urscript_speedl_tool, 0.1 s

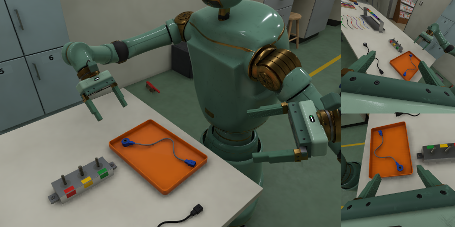R -194 492 698, 51 73 -45, -65 0 -76, 92. L 176 360 421, -94 30 16, 12 -15 98, 110. Camera 617, 0 59 81, 100 1 0

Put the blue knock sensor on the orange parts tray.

speedl(in_tool([0.016, 0.001, -0.062, 0.00, 0.00, 0.00]), a=5) # right
rq_move(0) # right
speedl(in_tool([0.000, 0.000, 0.000, 0.00, 0.00, 0.00]), a=5) # left
rq_move(0) # left
